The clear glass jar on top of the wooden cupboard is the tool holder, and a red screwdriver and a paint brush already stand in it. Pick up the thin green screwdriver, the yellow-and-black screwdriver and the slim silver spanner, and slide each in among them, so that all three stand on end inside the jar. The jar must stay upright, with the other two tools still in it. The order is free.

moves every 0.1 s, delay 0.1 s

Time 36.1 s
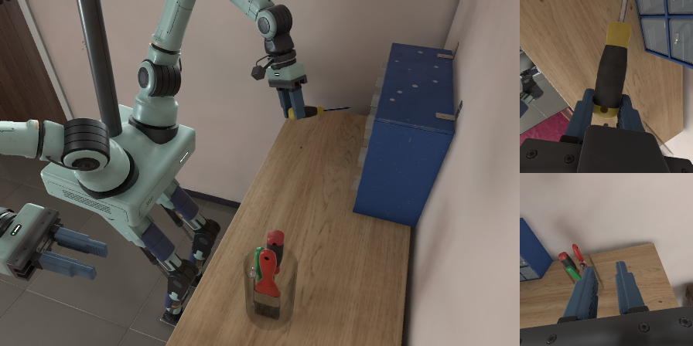C542 R442618331596524483480510403026e333606394 L521638454524592469557461428032e454569523

L482468450480489505500
L483469449480489505500
L483469449480490506500
L483469448480490506500
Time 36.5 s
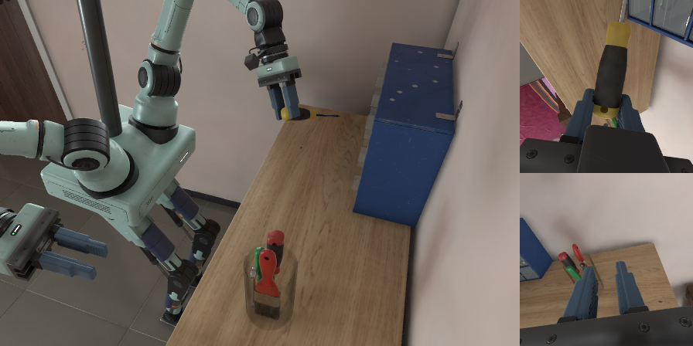C542 R442618331596524483480510403026e333606394 L516628438524585453568450446032e453568522

L482470449480490507500
L481470448480490507500
L481471448480491508500
L482471448480491509500
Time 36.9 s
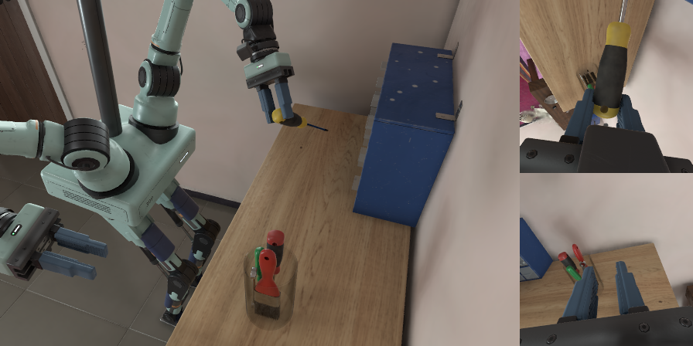C542 R442618331596524483480510403026e333606394 L510618421525574438577446466032e453568519

L482471448479492509500
L482471448479492509500
L481472449480493510500
L481472448480493510500
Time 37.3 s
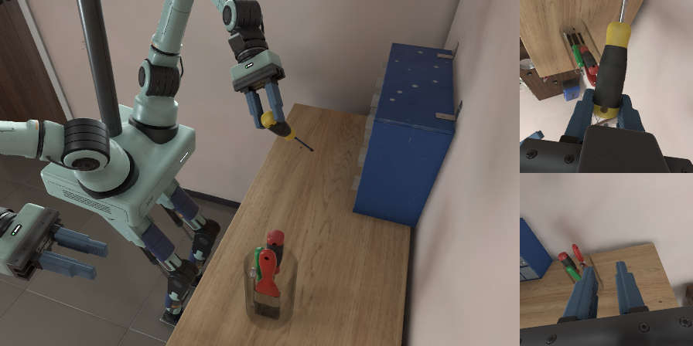C542 R442618331596524483480510403026e333606394 L504608404525560424585448487032e454568514

L481473448480494511500
L481473448480494511500
L481473448480495511500
L481473448480496511500
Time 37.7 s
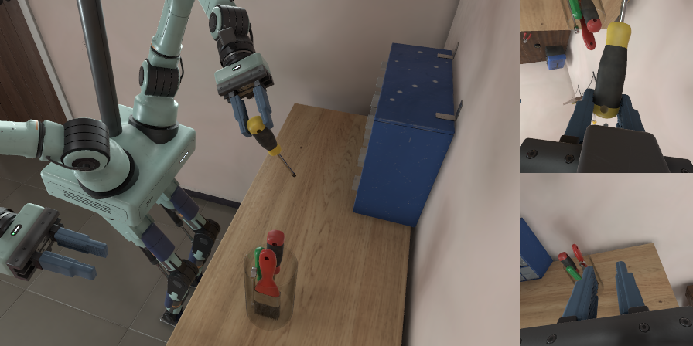C542 R442618331596524483480510403026e333606394 L498600387524545414591458504032e454569506

L480473446481497511500
L479473444482497510500
L479475445486498508500
L481479449490499506500
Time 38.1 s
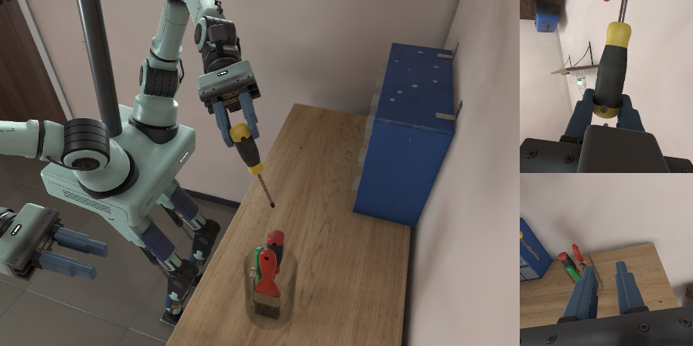C542 R442618331596524483480510403026e333606394 L492591369524529407595472515032e453571494

L484483458494499504500
L487488467
L491493480
L496497490499500500500
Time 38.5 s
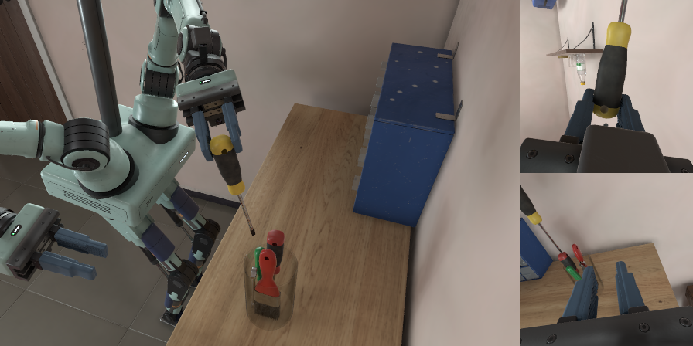C542 R442618331596524483480510403026e333606394 L486585353523522405596479519032e449575479

L499499497
hold
hold
hold
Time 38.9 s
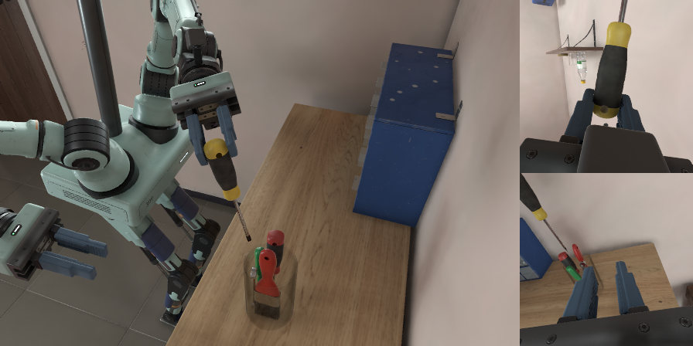C542 R442618331596524483480510403026e333606394 L486584351523521405596479519032e449575478

hold
Le496500499
hold
Le491499497
Le490498496
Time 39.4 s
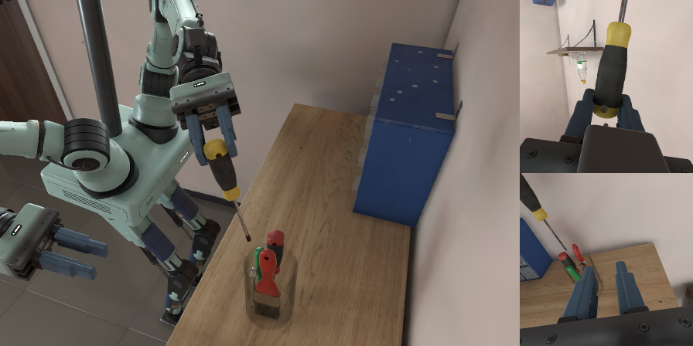C542 R442618331596524483480510403026e333606394 L486584351523521405596479519032e448575478

Le488498496
Le488498496
Le488499495
Le487499495
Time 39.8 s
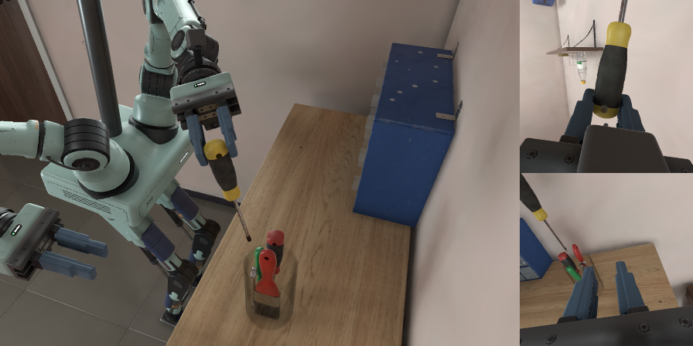C542 R442618331596524483480510403026e333606394 L486584351523521405596479519032e445575477

Le486499494
L500500500499499499500e485499494
L497502500499496498500e485498497
L494505500498491497500
